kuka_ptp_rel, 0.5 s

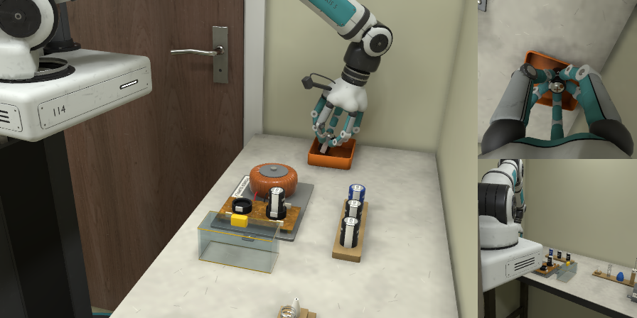R joints -43 63 63 11 69 -27, 486 462 51, -29 -4 -96, 40 90 -16, 24, tips 0 -19 145, 18 -6 145, 12 17 145, -13 17 145, -19 -6 145. Torso joints 703. Base. Camera 759 -589 473, -40 82 -41, 90 44 0

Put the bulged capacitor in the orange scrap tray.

PTP_REL {A1 0.04, A2 0.55, A3 -0.34, A4 0.01, A5 -0.19, A6 -0.07}
GRIP(25.1)
SET_thumb({thumb_x 0.0, thumb_y -11.4, thumb_z 5.5})
SET_index({index_x 15.3, index_y -5.1, index_z 7.4})
SET_middle({middle_x 11.2, middle_y 13.2, middle_z 9.2})
SET_ring({ring_x -11.1, ring_y 13.3, ring_z 8.3})
SET_little({little_x -16.3, little_y -4.1, little_z 8.2})
